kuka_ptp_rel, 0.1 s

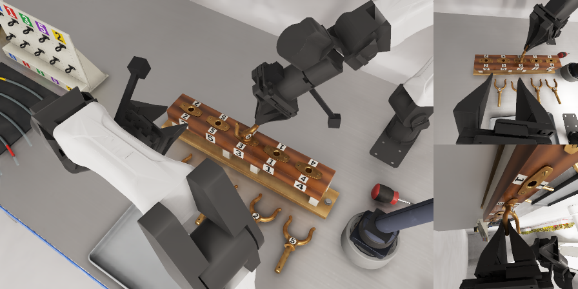R joints 52 -14 123 25 100 10, 293 -38 137, 57 44 -69, -61 79 0, 10. L joints 4 13 88 78 39 87, 381 116 225, -5 -77 -63, -99 11 -6, 50. Camera 45 398 764, 37 -44 -82, -78 -62 -2

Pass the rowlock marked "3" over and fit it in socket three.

R: PTP_REL {A1 0.01, A2 -0.01, A3 0.02, A4 -0.04, A5 0.00, A6 -0.05}
R: GRIP(0.0)
L: GRIP(50.0)
